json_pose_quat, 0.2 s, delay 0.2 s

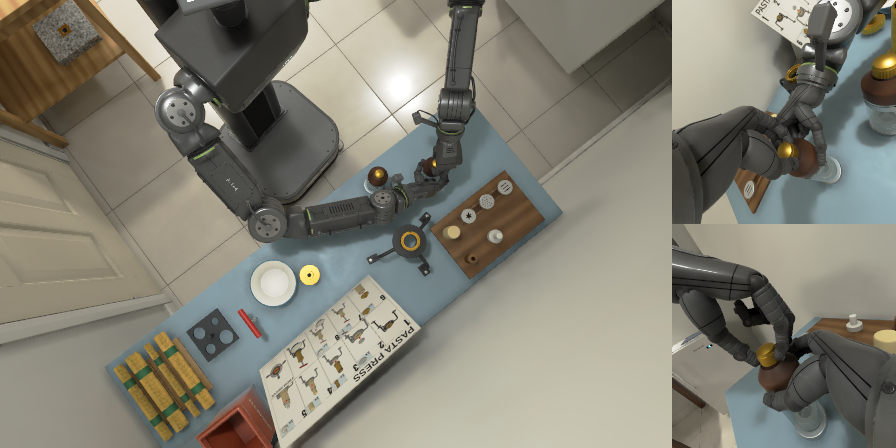R 560 140 122, -32 85 -42, 94 35 -1, 45, tips 14 11 104, 20 68 105, 5 68 105, -8 37 47, -19 35 42. L 559 138 165, -2 2 -100, -75 66 3, 16, tips 13 -25 104, 20 -53 104, 5 -54 105, -8 -34 50, -18 -33 45. Base. Camera 525 -231 1255, -5 7 -100, 75 66 0
{"right": {"position": [0.560, 0.140, 0.122], "rotation": [0.445, -0.480, -0.692, -0.305], "gripper": 0.045, "thumb": [0.014, 0.011, 0.104], "index": [0.020, 0.068, 0.105], "middle": [0.005, 0.068, 0.105], "ring": [-0.008, 0.037, 0.047], "little": [-0.019, 0.035, 0.042]}, "left": {"position": [0.559, 0.138, 0.165], "rotation": [0.004, 0.411, -0.911, -0.013], "gripper": 0.016, "thumb": [0.013, -0.025, 0.104], "index": [0.020, -0.053, 0.104], "middle": [0.005, -0.054, 0.105], "ring": [-0.008, -0.034, 0.050], "little": [-0.018, -0.033, 0.045]}, "base": [0.000, 0.000, 0.000]}

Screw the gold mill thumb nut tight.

{"right": {"position": [0.560, 0.140, 0.121], "rotation": [0.444, -0.480, -0.692, -0.305], "gripper": 0.030, "thumb": [0.012, 0.038, 0.098], "index": [0.019, 0.054, 0.104], "middle": [0.005, 0.055, 0.102], "ring": [-0.008, 0.037, 0.046]}, "left": {"position": [0.560, 0.138, 0.166], "rotation": [0.002, -0.022, -1.000, -0.002], "gripper": 0.001, "thumb": [0.014, -0.046, 0.097], "index": [0.019, -0.045, 0.102], "middle": [0.005, -0.044, 0.101], "ring": [-0.008, -0.035, 0.048], "little": [-0.018, -0.034, 0.044]}}
